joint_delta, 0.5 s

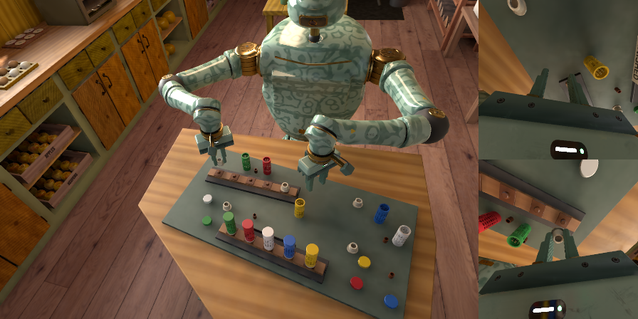R joints 101 51 -76 108 139 -128 -111, 501 -244 87, -1 1 -100, 56 -83 -1, 20. L joints 105 23 -81 93 134 -123 -21, 532 77 87, 1 -1 -100, 72 -69 1, 38. Torso joints 210. Base. Camera 1092 89 808, -62 -27 -74, -29 95 -11

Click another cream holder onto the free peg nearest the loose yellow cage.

R473488515467468501449495 L441675539591484480420500 B500500500
